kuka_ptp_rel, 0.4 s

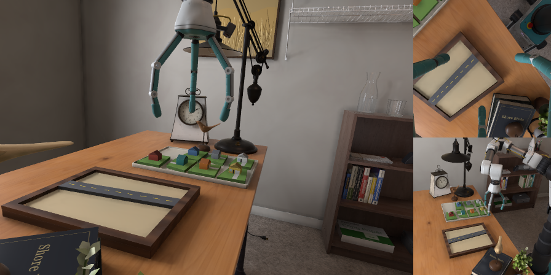R joints 120 57 -124 115 -79 76 130, 424 -222 239, 0 1 -100, -21 98 1, 129, tips 0 -70 200, 62 35 200, -62 35 200. Torso joints 392. Base. Camera 312 265 297, 15 -96 -22, -98 -17 7

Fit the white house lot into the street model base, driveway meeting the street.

PTP_REL {A1 -1.63, A2 11.82, A3 1.53, A4 1.69, A5 -5.30, A6 4.16, A7 -18.73}
GRIP(95.1)
SET_thumb({thumb_x 0.0, thumb_y 14.7, thumb_z 0.0})
SET_index({index_x -13.0, index_y -6.5, index_z -0.1})
SET_middle({middle_x 13.0, middle_y -6.5, middle_z -0.1})
SET_torso({t1 -0.8})
